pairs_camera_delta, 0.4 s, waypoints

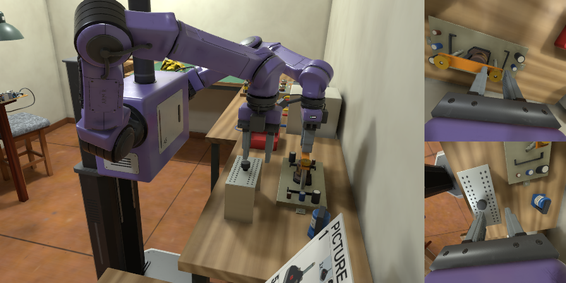R 109 33 783, -2 91 41, 96 13 -26, 43. L 285 11 974, -1 91 41, 16 -40 90, 36. Base. Camera 1329, 1 -91 -41

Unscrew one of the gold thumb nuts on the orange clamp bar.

R: position x=+1 y=+0 z=+0 | L: position x=+0 y=+0 z=+0 rotation rx=+0.0 ry=+1.5 rz=+0.7 grip=-36 | base forward=+0 left=+0 turn_left=+0.0
